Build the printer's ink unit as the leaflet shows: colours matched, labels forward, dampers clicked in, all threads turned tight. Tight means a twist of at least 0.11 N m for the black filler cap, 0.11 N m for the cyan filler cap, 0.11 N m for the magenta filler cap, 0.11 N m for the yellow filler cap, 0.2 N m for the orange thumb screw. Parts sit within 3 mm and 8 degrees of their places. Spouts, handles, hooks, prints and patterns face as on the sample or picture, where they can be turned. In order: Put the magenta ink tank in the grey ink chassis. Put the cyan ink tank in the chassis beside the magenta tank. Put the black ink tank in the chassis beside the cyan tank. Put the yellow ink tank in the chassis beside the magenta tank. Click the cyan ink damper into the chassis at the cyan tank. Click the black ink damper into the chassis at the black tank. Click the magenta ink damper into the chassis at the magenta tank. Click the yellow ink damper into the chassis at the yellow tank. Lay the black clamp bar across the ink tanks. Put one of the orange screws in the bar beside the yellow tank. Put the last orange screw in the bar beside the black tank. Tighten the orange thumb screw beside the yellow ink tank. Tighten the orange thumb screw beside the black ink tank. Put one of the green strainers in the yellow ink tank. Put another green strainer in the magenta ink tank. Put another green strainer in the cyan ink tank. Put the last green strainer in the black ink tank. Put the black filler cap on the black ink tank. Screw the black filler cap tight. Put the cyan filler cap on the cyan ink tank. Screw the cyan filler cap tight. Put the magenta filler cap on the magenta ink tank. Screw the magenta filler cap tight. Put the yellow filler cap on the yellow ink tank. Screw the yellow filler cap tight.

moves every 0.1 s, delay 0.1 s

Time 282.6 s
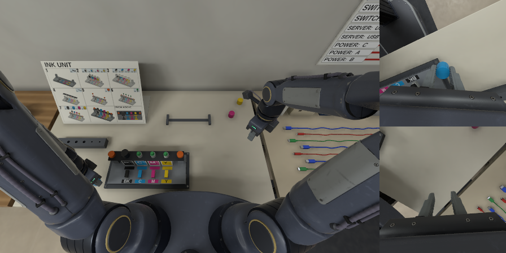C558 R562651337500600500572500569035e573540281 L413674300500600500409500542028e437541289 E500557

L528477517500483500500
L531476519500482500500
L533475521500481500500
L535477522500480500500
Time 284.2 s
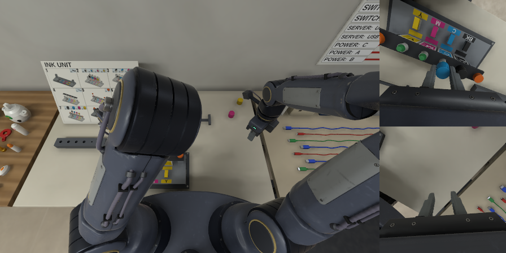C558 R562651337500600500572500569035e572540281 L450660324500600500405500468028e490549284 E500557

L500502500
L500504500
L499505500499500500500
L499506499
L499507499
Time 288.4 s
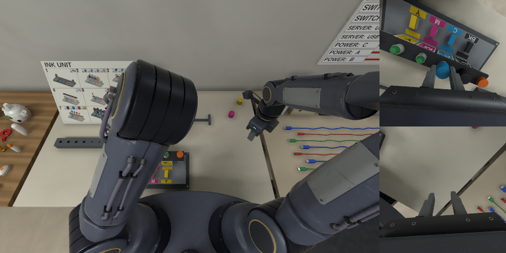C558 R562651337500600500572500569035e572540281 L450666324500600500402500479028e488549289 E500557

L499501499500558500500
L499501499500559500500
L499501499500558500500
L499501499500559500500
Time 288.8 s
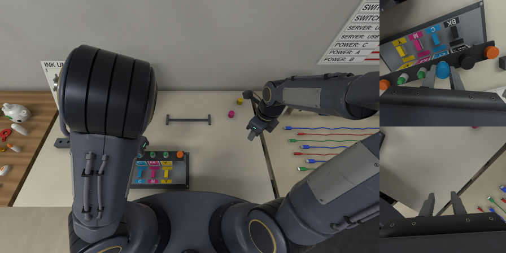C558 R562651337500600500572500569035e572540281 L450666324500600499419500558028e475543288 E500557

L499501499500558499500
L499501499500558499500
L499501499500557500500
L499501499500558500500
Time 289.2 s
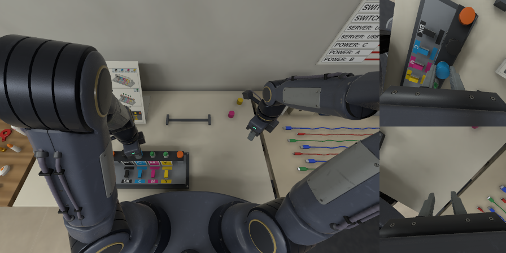C558 R562651337500600500572500569035e572540281 L450666324499600500488500599028e462540288 E500557

L499502499500559499500
L499502500500558499500
L499502500500558500500
L499502500500558500500
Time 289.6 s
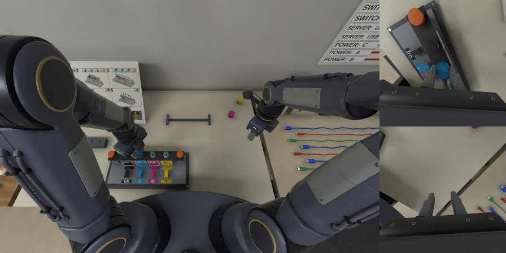C558 R562651337500600500572500569035e572540281 L450666324500600500566500575028e452539288 E500557

L499502500500558500500
L500502500500559500500
L500502500500558500500
L500502500500558500500
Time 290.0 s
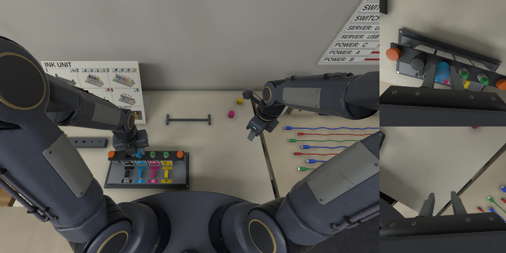C558 R562651337500600500572500569035e572540282 L450666324500600500600500501028e443540288 E500557

L500502500500558500500
L500502500500558500500
L500502500500559500500
L500502500500558500500
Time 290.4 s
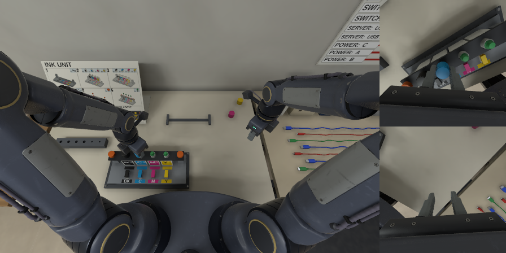C558 R562651337500600500572500569035e572540282 L450666324500600500567500426028e435541288 E500557

L500502500500557500500
L500502499500558500500
L500502499500559500500
L500502499500558500500
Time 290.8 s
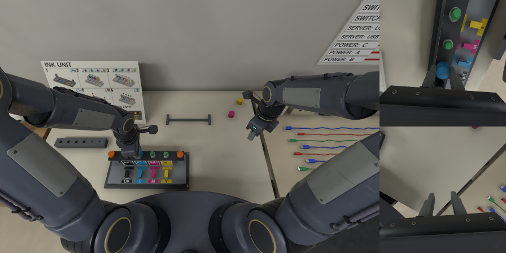C558 R562651337500600500572500569035e572540281 L450667324500600500491500400028e429542288 E500557

L500502499500559500500
L500502499500559500500
L500502499500559500500
L500502499500555500510e494502500
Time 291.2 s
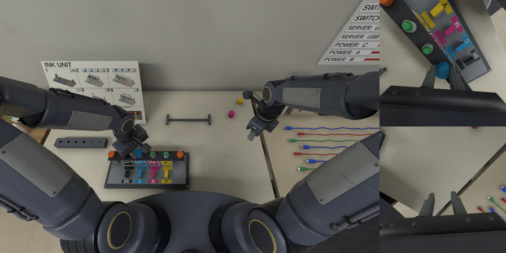C558 R562651337500600500572500569035e572540281 L450667324500600500420500441028e424544288 E500557

L500502499500535500500
hold
L500502499500502500500
hold
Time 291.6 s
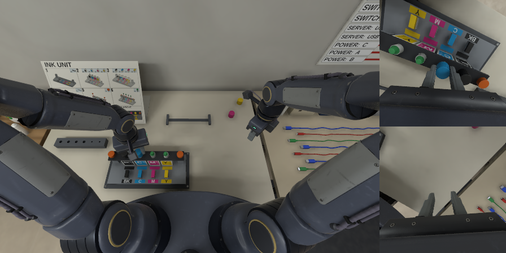C558 R562651337500600500572500569035e572540281 L450667324500600500405500469038e424544288 E500557

hold
L500500499500495500500
L500500499500476500500
L500501499500455501500
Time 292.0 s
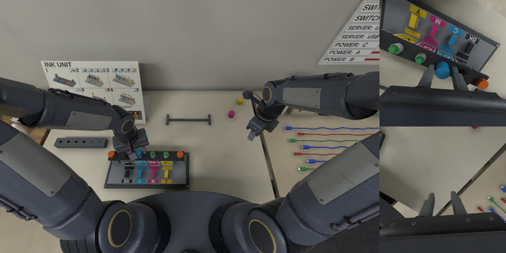C558 R562651337500600500572500569035e573540281 L450667324500600500410500456038e424544288 E500557

L500501499500444501500
L500501499500442500500
L500501499501441500500
L500501499501442500500
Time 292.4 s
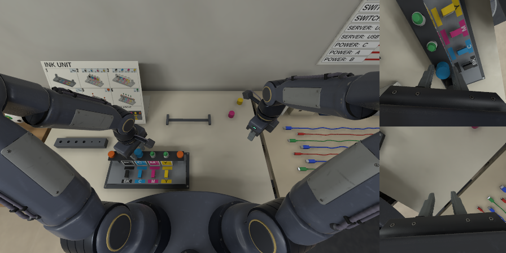C558 R562651337500600500572500569035e573540281 L450667324500600500471500404038e429543288 E500557

L500501499500442500500
L500501499500442500500
L500501499500442500500
L500501499500442500500
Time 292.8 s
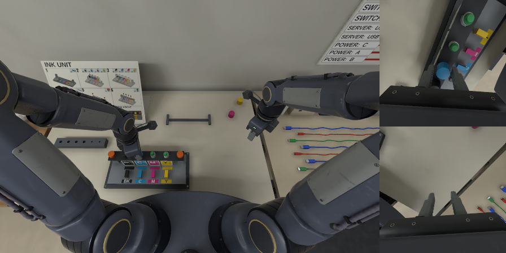C558 R562651337500600500572500569035e572540281 L450667324500600500551500414038e434541288 E500557

L500501499500441500500
L500501499500442500500e518496499
L500500499500442500500
L500500499500443500500
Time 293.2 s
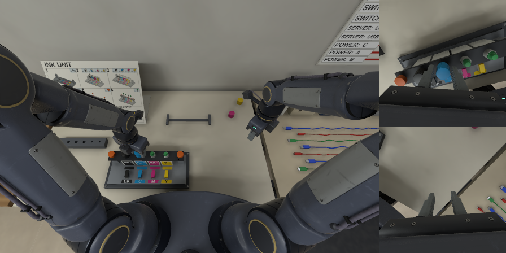C558 R562651337500600500572500569035e572540281 L450667324500600500598500481038e441540288 E500557

L500501499500442500500
L500501499500441500500
L500501499500443500500
L500501499500442500500
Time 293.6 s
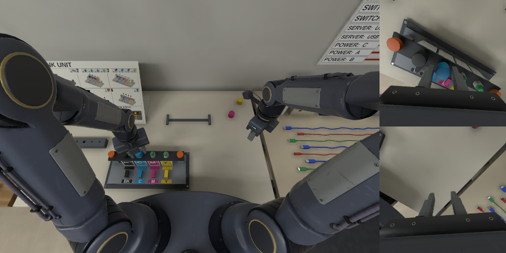C558 R562651337500600500572500569035e572540281 L450667324500600500581500559038e449539288 E500557

L500501499500441500500
L500501499500442500500
L500501499500443500500
L500501499500442500500
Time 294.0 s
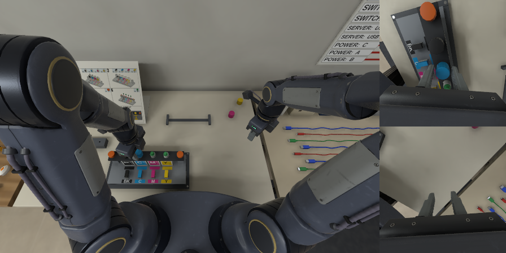C558 R562651337500600500572500569035e572540281 L450667324500600499509501600038e458540288 E500557

L500501499500442501500
L499501499500442501500
L500501500501443500500
L500501499501441500500
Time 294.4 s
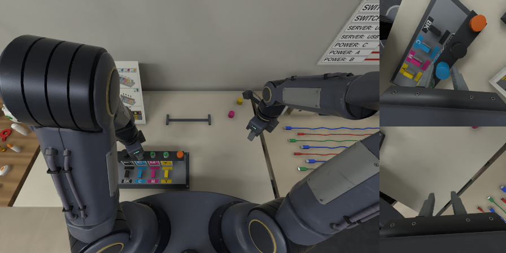C558 R562651337500600500572500569035e572540281 L450667324500600500432500573038e470542289 E500557

L500501499500443500500
L500501499500445500500
L500501499500464500500
hold
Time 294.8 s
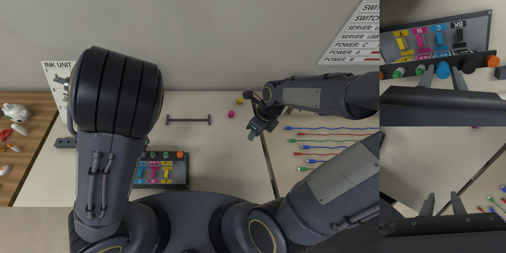C558 R562652337500600500572500569035e572540281 L450667324500600500401500511038e482546289 E500557

L499501499500498500500
hold
L499501499500501500485
hold
hold
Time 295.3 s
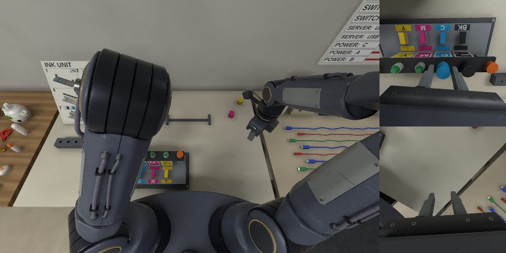C558 R562652337500600500572500569035e572540281 L450667324500600500400500510036e482546290 E500557

hold
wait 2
L500501499500503500500
L500501499500523500500
L500501499500545500500
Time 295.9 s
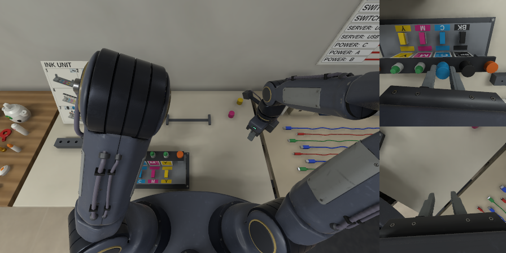C558 R562652337500600500572500569035e572540281 L450667324500600499401500514028e480546289 E500557

L499501499500557500500
L499501499500558500500
L499501499500559499500
L500501499500558499500
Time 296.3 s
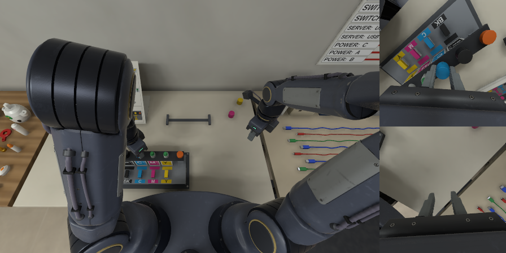C558 R562652337500600500572500569035e572540281 L450667324499600500440500580028e467541289 E500557

L500501499500559499500
L500501499500558500500
L500501499500558500500
L500501499500557499500
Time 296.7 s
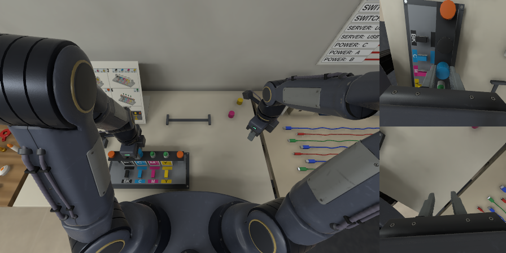C558 R562651337500600500572500569035e572540281 L450667324499600500520500598028e456540288 E500557

L500501499500558499500
L500501499500559500500
L500501500500558500500
L500501500499557500500
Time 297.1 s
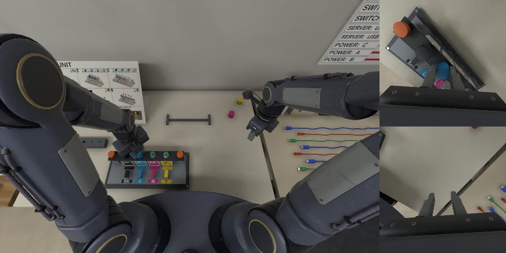C558 R562651337500600500572500569035e572540281 L450667324500600500587500550028e446540288 E500557

L500501500500557500500
L500501500500559500500
L500501500500559500500
L500501500500559500500
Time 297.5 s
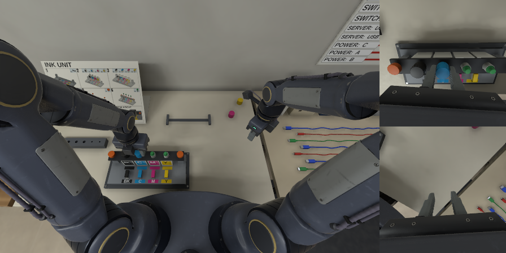C558 R562651337500600500572500569035e572540281 L450667324500600500595500470028e438541289 E500557

L500501499500559500500
L500501499500559500500
L500501499500558500500
L500501499500557500500
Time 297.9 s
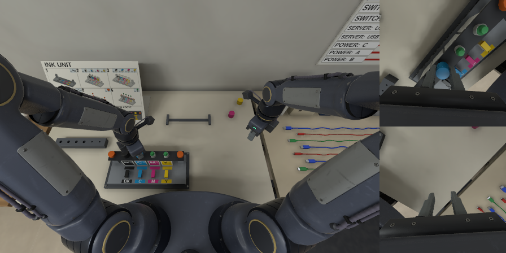C558 R562651337500600500572500569035e572540281 L450667324500600500541500409028e432542289 E500557

L500501499500558500500
L500501499500558500500
L500501499500558500500e491503500
L500501499500558500500
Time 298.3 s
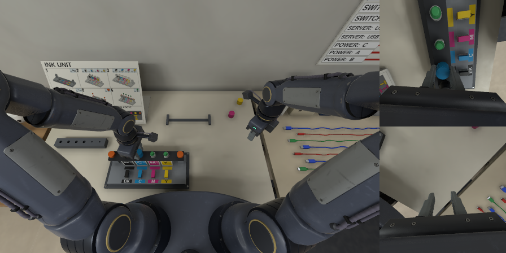C558 R562651337500600500572500569035e572540281 L450667324500600500460500408028e427544289 E500557

L500501499500558500500
L500501499500555500510
L500501499500535500500
L500501499500514500500
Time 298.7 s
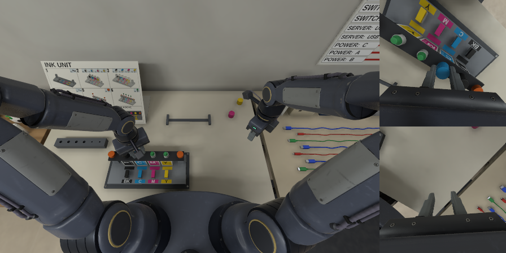C558 R562652337500600500572500569035e573540281 L450668324500600500407500463028e423545289 E500557

hold
hold
hold
L500501499500496500500
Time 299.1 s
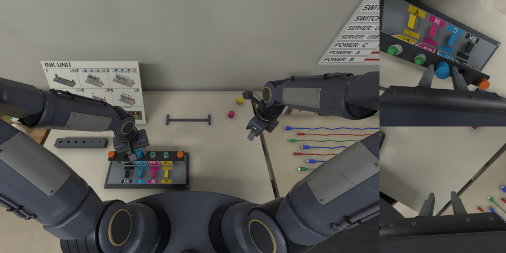C558 R562652337500600500572500569035e572540281 L450668324500600500405500468038e423545289 E500557

L500501499500477500500
L500501499500455500500
L500501499500443500500
L500501499500440500500
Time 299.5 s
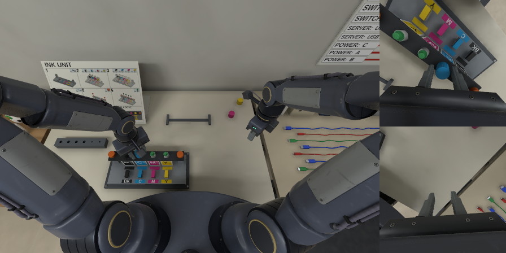C558 R562652337500600500572500569035e572540281 L450668324500600500433500425038e426544289 E500557

L500501499500441500500
L500501499500441501500
L500501499500442501500
L500500500500442500500
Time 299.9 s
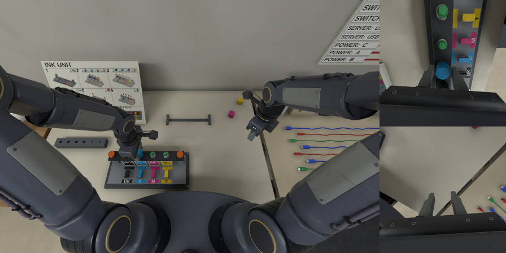C558 R562652337500600500572500569035e572540281 L450668324500600500512500401038e431543289 E500557

L500500500500442500500e516496497
L500501499500442500500
L500501499500442500500
L500501499500442500500
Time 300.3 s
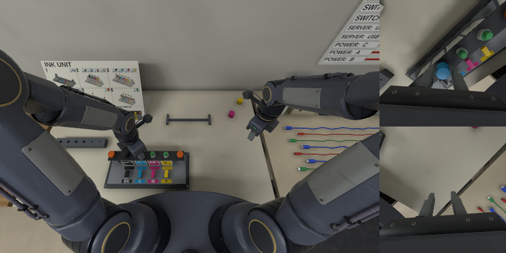C558 R562651337500600500572500569035e572540281 L450667324500600499582500443038e437541289 E500557

L500501499500443500500
L500501499500441500500
L500501499500441500500
L500501499500441501500
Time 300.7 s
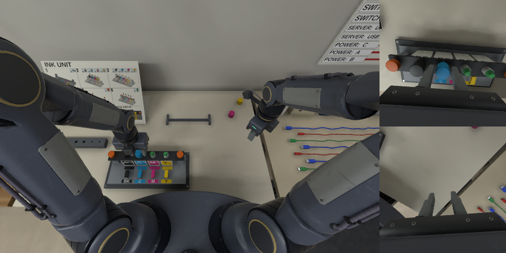C558 R562651337500600500572500569035e572540281 L450668324500600499598500521038e444540289 E500557

L500501499500441501500
L500500499501441500500
L500501499501442500500e524499499
L499501499500442500500
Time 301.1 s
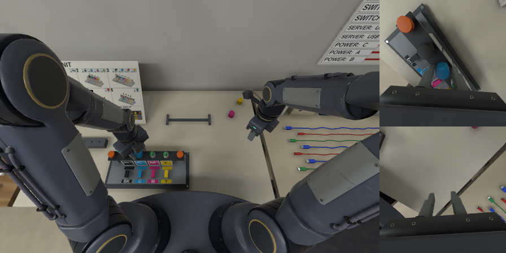C558 R562651337500600500572500569035e572540281 L450667324500600500550500587038e453540289 E500557

L499501499500441500500
L500501499500441500500
L500501499500442500500
L500501499500443500500
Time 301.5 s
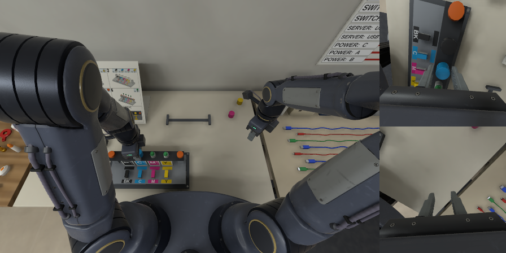C558 R562652337500600500572500569035e572540281 L450668324500600500467500595038e464541289 E500557

L500501499500443500500
L500501499500442500500
L500501499500441500500
L500501499500446500500
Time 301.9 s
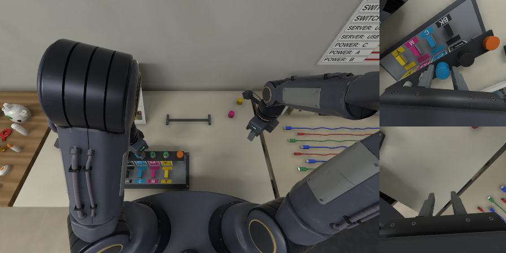C558 R562652337500600500572500569035e572540281 L450668324500600499408500539038e477545290 E500557

L500501499500466501500
L499501499501487501500
L499501499501498500500
hold
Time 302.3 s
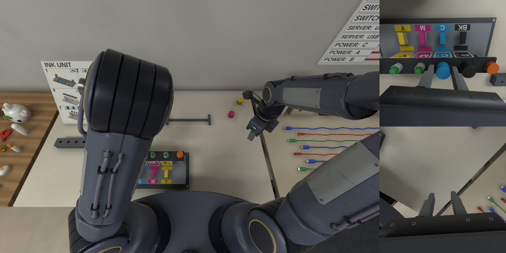C558 R562652337500600500572500569035e572540281 L450668324500600500400500509038e482547290 E500557

L500501499500501500485
hold
hold
hold
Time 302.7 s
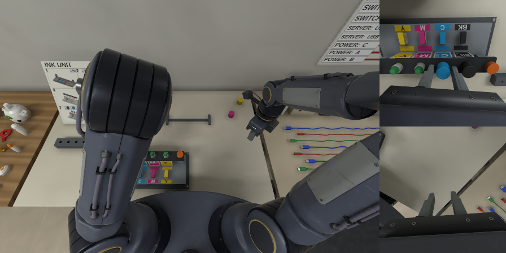C558 R562652337500600500572500569035e572540281 L450668324500600500400500510037e482547290 E500557

hold
hold
L500501499500504500500
L500501499500523500500
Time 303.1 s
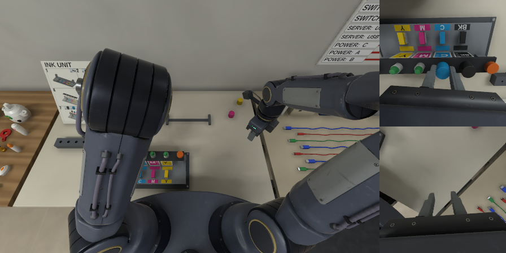C558 R562652337500600500572500569035e572540281 L450668324499600500401499511028e482547290 E500557

L499501499499544500500
L499502499499556500500
L499502499500558499500
L499502499500559499500
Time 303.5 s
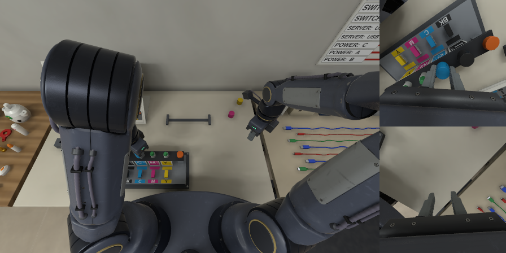C558 R562652337500600500572500569035e572540281 L450668324500600500433500574028e470543290 E500557

L500502499500558500500
L500502499500557500500
L500502499499558499500
L499502499499559500500
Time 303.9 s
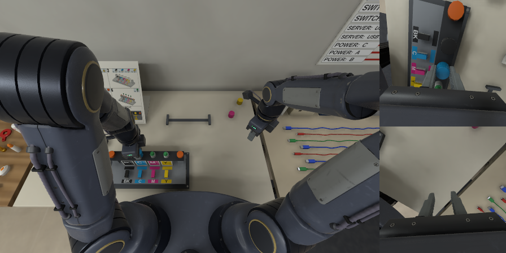C558 R562652337500600500572500569035e572540281 L450668324500600500509500600028e459540289 E500557

L499502499500558500500
L500501499500557500500
L500501499499557500500
L500501499499559500500
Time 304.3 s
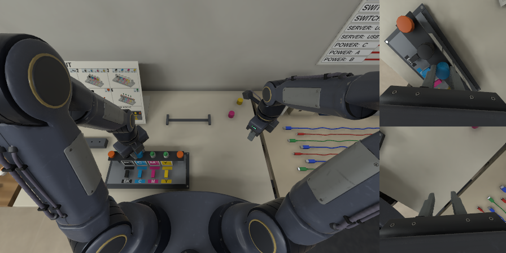C558 R562652337500600500572500569035e572540281 L450668324500600500580500561028e449540289 E500557

L500501499500559500500
L500501499500558500500
L500501499500558500500
L500501499500559500500
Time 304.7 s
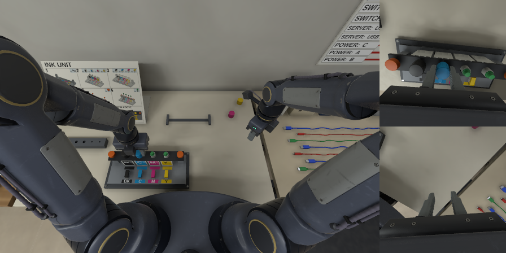C558 R562651337500600500572500569035e572540281 L450668324500600500598500482028e441541289 E500557

L500501499500559500500
L500501499500559500500
L500501499500558500500
L500501499500558500500
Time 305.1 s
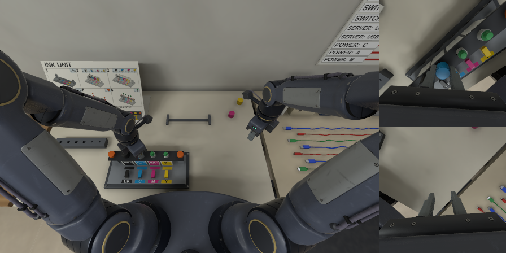C558 R562651337500600500572500569035e572540281 L450668324500600500552500414028e433542289 E500557

L500501499500559500500
L500501499500558500500
L500501499500558500500
L500501499500559500500
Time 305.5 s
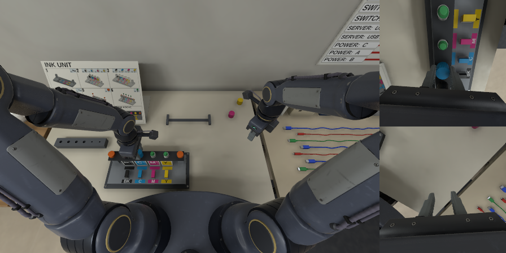C558 R562651337500600500572500569035e572540281 L450668324500600500471500404028e428544289 E500557

L500501499500558500500
L500501499500558500500
L500501499500558500500e492503499
L500501499500559500500
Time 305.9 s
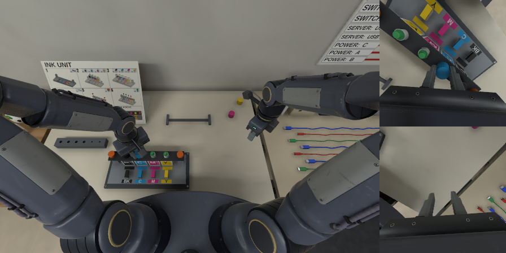C558 R562651337500600500572500569035e573540281 L450668324500600500409500458028e423545290 E500557

L499501499500558500500
L499501499500559500500
L499501499500555500500
L499501499500537500500
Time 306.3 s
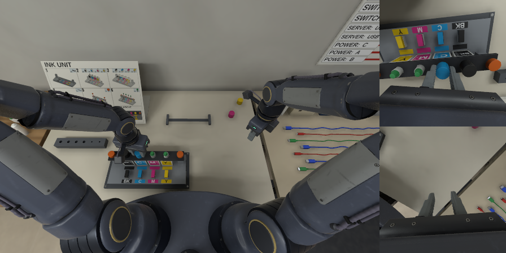C558 R562651337500600500572500569035e572540281 L450668324500600500407500536028e419547290 E500557

hold
hold
hold
R499503504500497500509 L500501499500500500510
R498507510500494500500 L500501499500496500500
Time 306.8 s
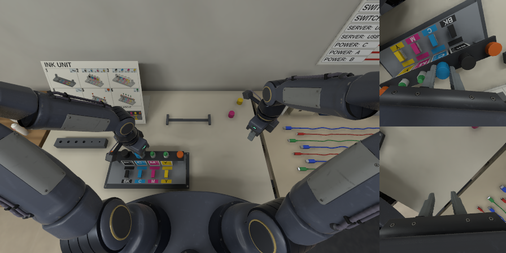C558 R562651337500600500572500569035e572540282 L450668324500600500412500548028e418548290 E500557

R497512520500489500500 L500501499500477500500
R497515527500484500500 L499501499500455500500
R496517532500481500500 L500501499500444500500
R496517533500481500500 L500501499500442500500
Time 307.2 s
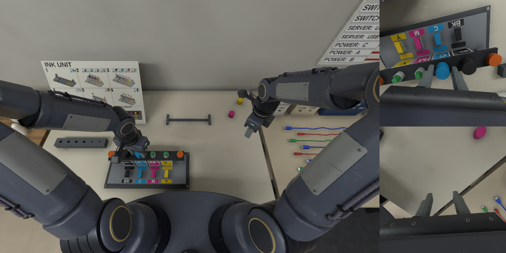C558 R561656346500600499558500581044e570544294 L450668324500600500400500509038e421546290 E500557

R496518533501481500500 L500501499500441500500
R496518533501482500500 L500501499500441500500
R495518532501482500500 L500501499500442501500
R496518532500481500500 L501501499500442501500
